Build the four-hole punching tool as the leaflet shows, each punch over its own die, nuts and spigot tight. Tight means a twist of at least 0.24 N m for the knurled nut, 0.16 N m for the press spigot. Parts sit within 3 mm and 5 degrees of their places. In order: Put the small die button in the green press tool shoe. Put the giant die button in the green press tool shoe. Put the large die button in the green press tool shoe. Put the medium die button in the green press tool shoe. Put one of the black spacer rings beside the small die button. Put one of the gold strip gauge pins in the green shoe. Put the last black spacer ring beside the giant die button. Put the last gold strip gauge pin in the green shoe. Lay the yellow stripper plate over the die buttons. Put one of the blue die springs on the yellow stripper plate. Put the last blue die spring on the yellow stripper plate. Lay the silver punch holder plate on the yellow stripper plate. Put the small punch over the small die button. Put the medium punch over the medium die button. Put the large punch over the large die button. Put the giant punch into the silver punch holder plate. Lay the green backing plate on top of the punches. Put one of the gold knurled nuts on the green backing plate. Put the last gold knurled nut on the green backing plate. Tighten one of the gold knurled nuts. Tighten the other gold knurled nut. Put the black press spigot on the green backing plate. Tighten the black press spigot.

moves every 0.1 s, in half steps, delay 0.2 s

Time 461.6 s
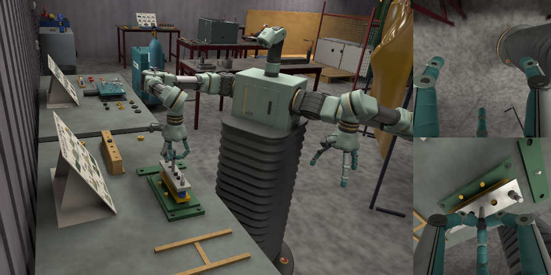C524 R480647522500600500558500582014t500484632i513507632m488507632e450589586 L621630488500600500418500558142t500582647i571459647m429459647e686592504

R499530504
R499534504
R499534504
R499530504
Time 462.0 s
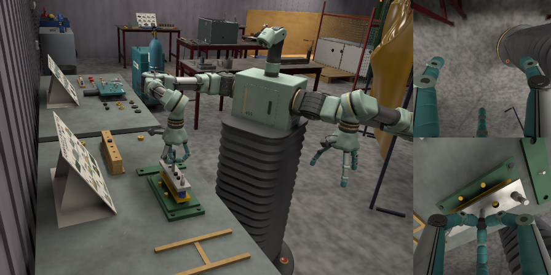C524 R480652522499600499558501582014t500484632i513507632m488507632e450593586 L621630488500600500418500558142t500582647i571459647m429459647e686592504

R502526504
R502522504499500502500
R502518504
R502510504
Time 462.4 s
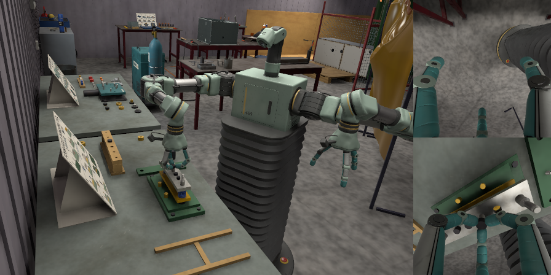C524 R480657522499600499558501582014t500484632i513507632m488507632e450597586 L621630488500600500418500558142t500582647i571459647m429459647e686592504

hold
hold
hold
R500498503498502499500t500503498i497498498m502498498
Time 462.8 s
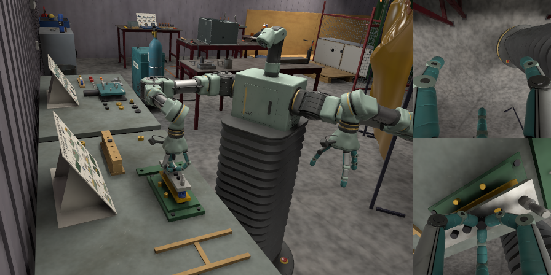C524 R480660522498600499557502582014t500483632i514506632m488507632e450597586 L621630488500600500418500558142t500582647i571459647m429459647e686592504

R500498503500504500500t500501500i499500500m501500500
R500498503500506500500t500499500i501501500m499501500
R499496504500506500500t500497500i502501500m498501500
R499496504500506500500i502501499m497501499
R498494503500506500500m498501500
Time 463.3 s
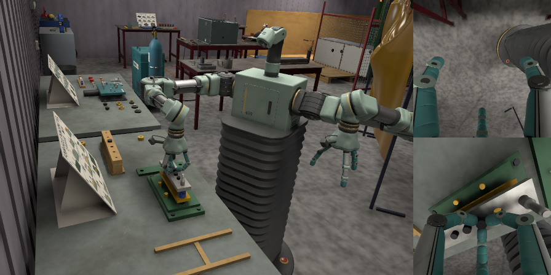C524 R480660522498600499560502580017t500482633i515507632m487507632e450598586 L621630488500600500418500558142t500582647i571459647m429459647e686592504

R498482503i502501500m497502500
R496466505i501501501m498502501
R488440513i501501501
R472426527m499501501
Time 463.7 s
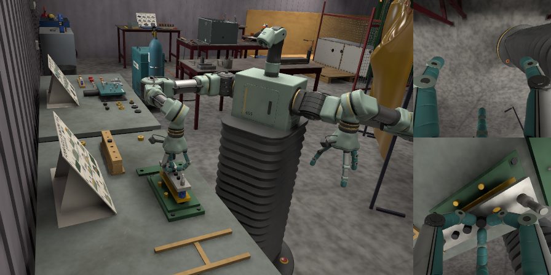C524 R480658522498600499562502579022t500480632i517508632m484509632e450596586 L621630488500600500418500558142t500582647i571459647m429459647e686592504

R444436551i500501500
R419460574
R402484589
R398498596501498498500
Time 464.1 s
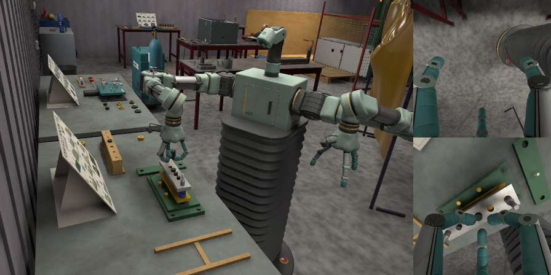C524 R474647527498600499562502578023t500480632i517509632m483510633e446589595 L621630488500600500418500558142t500582647i571459647m429459647e686592504

R398506596
R399508594
R400506595500498500500
R399504597500496500500
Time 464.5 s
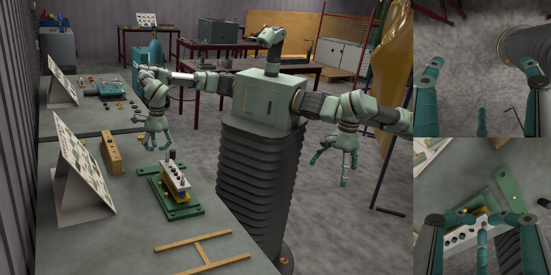C524 R456647544499600499561501579024t500480632i517510632m483510633e440589615 L621630488500600500418500558142t500582647i571459647m429459647e686592504

R399504597
R399506594501498498500
R398506591501498498500
R398508588
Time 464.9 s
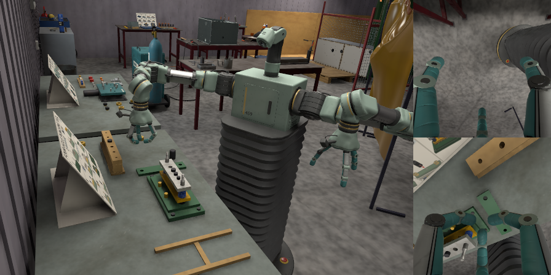C524 R438648560499600499560501580024t500480632i517510632m483510633e440591634 L621630488500600500418500558142t500582647i571459647m429459647e686592504

R400510590502498501500
R401512591502498501500
R400514592
R401518588500498500500
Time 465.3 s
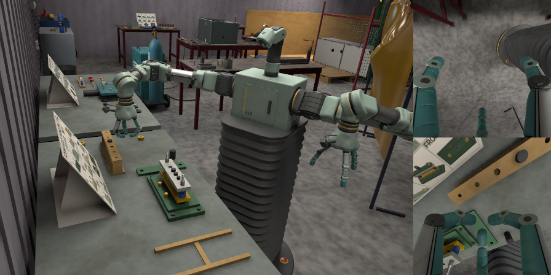C524 R419650576500600500559500581024t500480632i517510632m483510633e441592645 L621630488500600500418500558142t500582647i571459647m429459647e686592504

R409530581
R423544569
R451550545
R477546520
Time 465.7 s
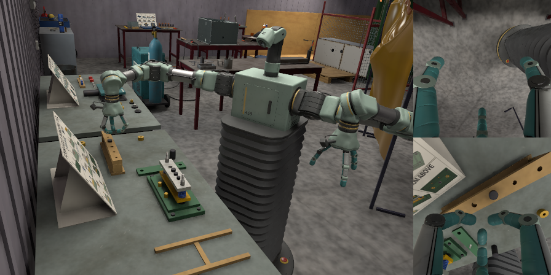C524 R402655591501600500558500581024t500480632i517510632m483510633e442594650 L621630488500600500418500558142t500582647i571459647m429459647e686592504

R495528506
hold
hold
hold
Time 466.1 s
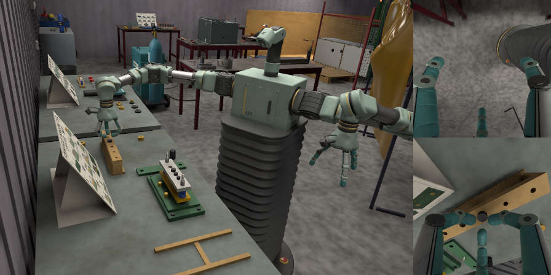C524 R397662596501600500558500582024t500480632i517510632m483510633e442597650 L620630488500600500418500558142t500582647i571459647m429459647e686592504

hold
hold
R503498500
R504498498
hold
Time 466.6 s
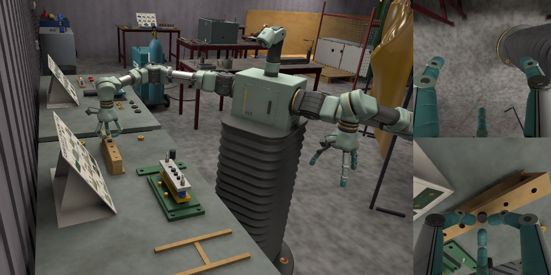C524 R397663596501600500558500581024t500480632i517510632m483510633e442597650 L620630488500600500418500558142t500582647i571459647m429459647e686592504

R503496500
hold
hold
R504504501t500495500i505503500m495503500
R504512501
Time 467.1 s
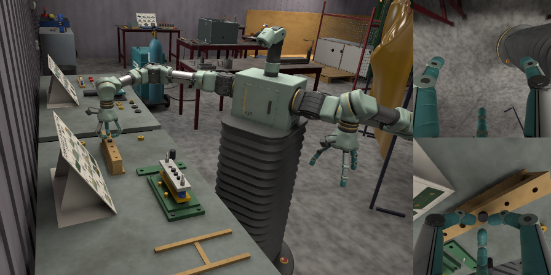C524 R398663595500600500558500581024t500480632i517510632m483510633e442597650 L620630488500600500418500558142t500582647i571459647m429459647e686592504

R506522502m496502500
R505528504
R506526502502500501500
R504520501
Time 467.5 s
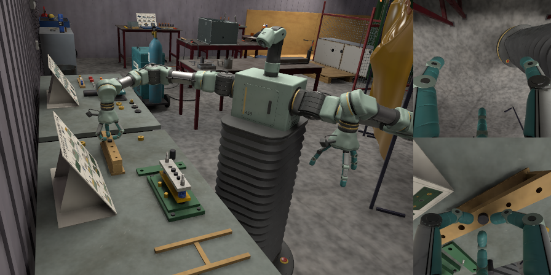C524 R398666595501600500558500582034t500475632i522512632m479513633e442598650 L620630488500600500418500558142t500582647i571459647m429459647e686592504

R503510500
hold
hold
hold
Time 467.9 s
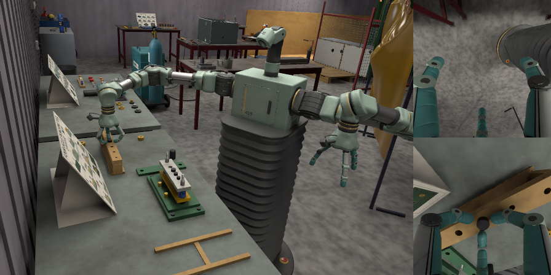C524 R398669595500600501558500582034t500475632i522512632m479512632e442599650 L621630488500600500418500558142t500582647i571459647m429459647e686592504

Rt500505500i497498500m503498500
R500500500t500506500i496498500m504498500
R499502502m500500501
Rt500503500i496498500
Rt500502501i496498501m497501501
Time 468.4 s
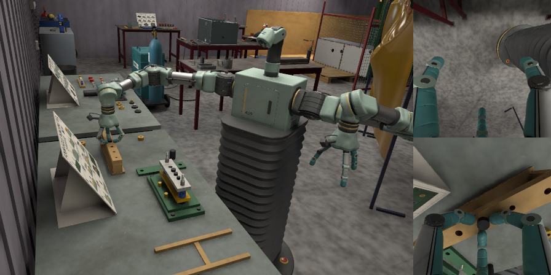C524 R398669595500600501558500582026t500480632i519511632m481511632e442599650 L621630488500600500418500558142t500582647i571459647m429459647e686592504

Rt500502501
Rt500503501i501500501
Rt500504500i502501500
Rt500501500
Rt500500499i496497498m503498499
Rt500502498i493495497m506496497
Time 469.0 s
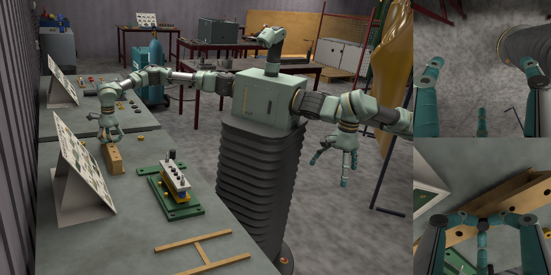C524 R398669595500600500558500581023t500485632i517510632m480512632e442599650 L621630488500600500418500558142t500582647i571459647m429459647e686592504

R503500502t500504497i491494495m508495496
R503498502i493496496
Rt500504498i493496497
R503496500
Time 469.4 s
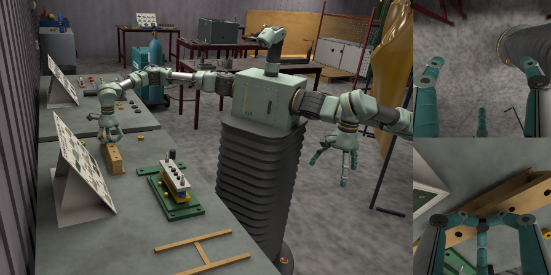C524 R398669595500600501558500582018t500485631i514508631m484509630e442599650 L620630488500600500418500558142t500582647i571459647m429459647e686592504

hold
hold
R504480501
R504458501
R503424500
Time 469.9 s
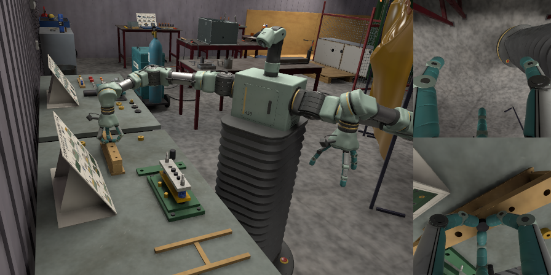C524 R398669595500600501558499581017t500485631i514508632m484509630e442599650 L620630488500600500418500558142t500582647i571459647m429459647e686592504

R504398495
R509382492
R519378484
R545398464500502500500m505497498e499460484
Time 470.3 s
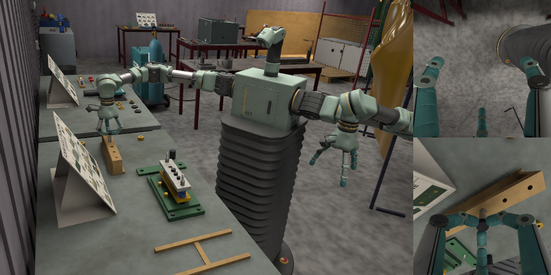C524 R398653595500600500558500581017t500485631i514508632m483509630e442594650 L620630488500600500418500558142t500582647i571459647m429459647e686592504

R572426441500506500500i494496495e498466479
R594454426500512500500
R601472419500516500500m505497497
R607480415500520500500
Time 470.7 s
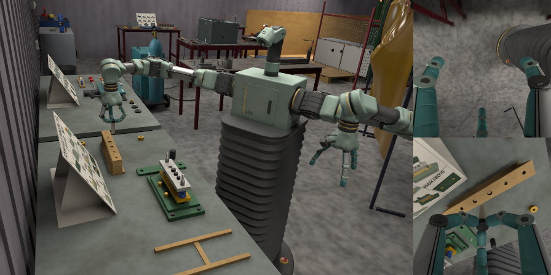C524 R409639586500600500561500580017t500485631i514507632m483509631e442588648 L620630488500600500418500558142t500582647i571459647m429459647e686592504

R608482414500522500500
R608480414498524499500
R607478415498526499500
R605480417500528497500
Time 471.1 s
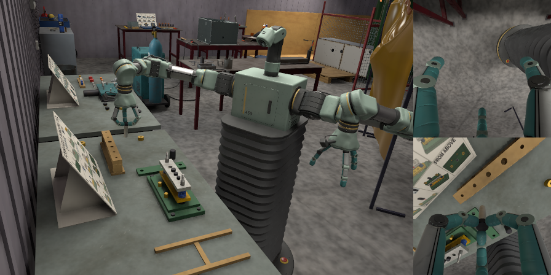C524 R427636570499600500570501571017t500485631i514507632m483508631e440586639 L621630488500600500418500558142t500582647i571459647m429459647e686592504

R604482418500528497500
R601482416498526499500
R599480415498524499500
R598480416500524500500
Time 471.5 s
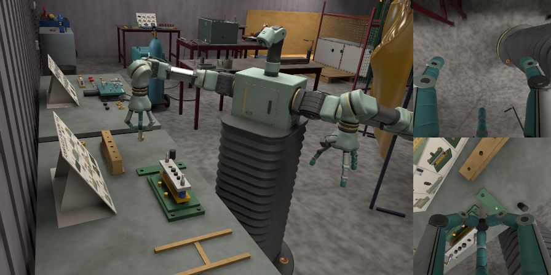C524 R446633555500600500581500558017t500485631i514507632m483508631e440585624 L621630488500600500418500558142t500582647i571459647m429459647e686592504

R599484419500522500500
R600492420500520500500
R601506423498516499500
R581538439498510499500
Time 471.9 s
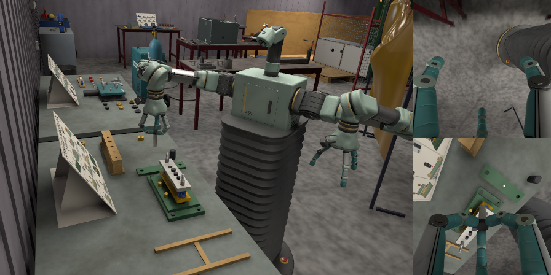C524 R463631539499600500589500547017t500485631i514507632m483508631e443584605 L621630488500600500418500558142t500582647i571459647m429459647e686592504

R558564456
R530570480
R514556495
R502530504
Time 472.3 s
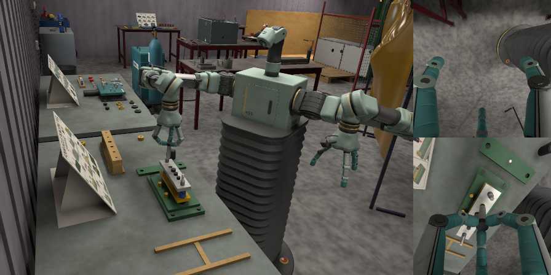C524 R476640530500600500590500543017t500485631i514507632m483508631e446590593 L621630488500600500418500558142t500582647i571459647m429459647e686592504

hold
R500500503
hold
hold
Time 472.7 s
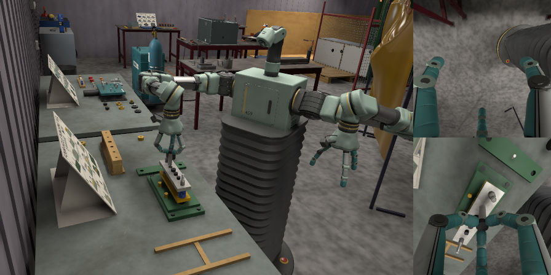C524 R476644530500600500590500543017t500485631i514507632m483508631e446593593 L621630488500600500418500558142t500582647i571459647m429459647e686592504

hold
Rt500503499i494497496m505496497
hold
hold
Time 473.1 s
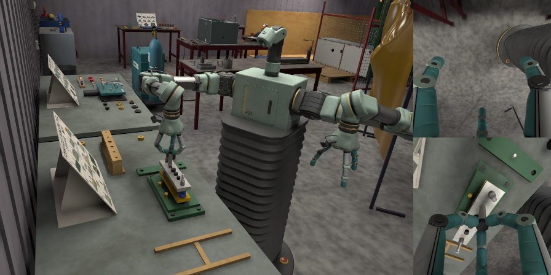C524 R476644529500600500590500543017t500485631i514507632m483508631e446593593 L621630488500600500418500558142t500582647i571459647m429459647e686592504

hold
hold
R498496506
hold
hold
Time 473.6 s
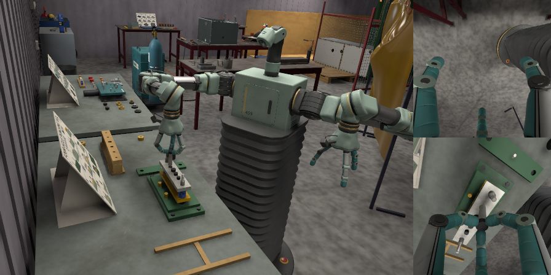C524 R476644530500600500590500543017t500485632i514507632m483508631e446593593 L621630488500600500418500558142t500582647i571459647m429459647e686592504

hold
hold
R500500503494500498500
R503502502489500494500
R502504504
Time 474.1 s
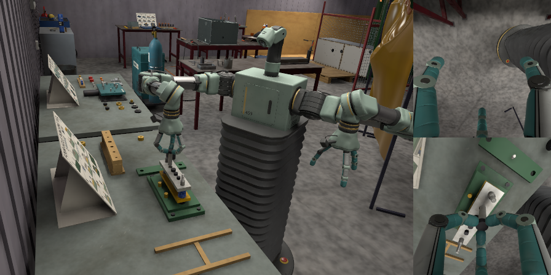C524 R476644530500600499590500543017t500485632i514507632m483508631e446593594 L621630488500600500418500558142t500582647i571459647m429459647e686592504

R502502504
R500502503
R502502501
R503504500
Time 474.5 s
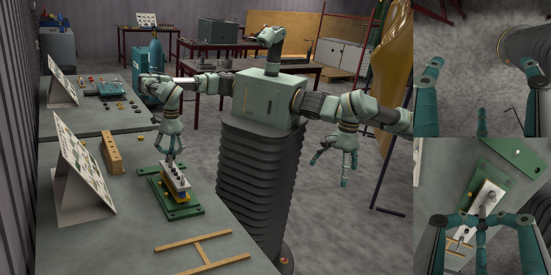C524 R476645530502600495590500543017t500485632i514507632m483508631e445595596 L621630488500600500418500558142t500582647i571459647m429459647e686592504

R502504501
Rt500504497i495497496m506497496
R500500503
hold
